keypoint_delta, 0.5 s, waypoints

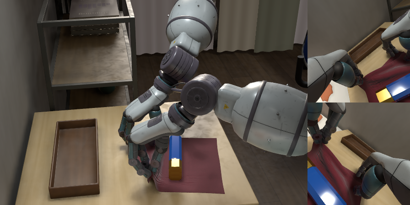R -44 737 1064, 0 100 -1, -97 0 -26, 30, tips 20 32 153, 30 84 155, 6 81 154. L -23 687 883, -3 100 -1, 100 3 -3, 0, tips 22 -50 155, 30 -66 156, 6 -61 155. Camera 757, -1 49 87, 100 2 0

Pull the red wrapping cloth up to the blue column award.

R507508502485500497514500505t501507500i500491500m500490500 L499500500t501480494i499511495m500506497
